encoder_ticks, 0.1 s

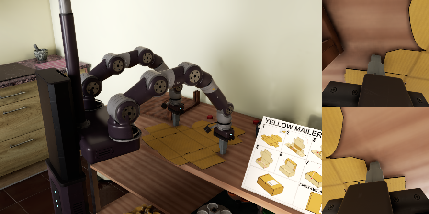R joints 2 60 13 69 0 38 -3, 553 -209 12, 0 0 -100, 1 -100 0, 0. L joints 1 59 15 69 0 37 0, 550 195 12, 0 0 -100, 1 -100 0, 0. Torso joints 764. Base. Camera -476 -1386 845, 47 80 -36, 85 -52 -3
2076,2732,2197,2834,2051,2476,2014,0,2055,2720,2213,2835,2047,2471,2045,0,764,0,0,2048

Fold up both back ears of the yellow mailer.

2068,2733,2199,2836,2053,2475,2019,0,2046,2721,2213,2835,2047,2472,2055,0,763,0,0,2048
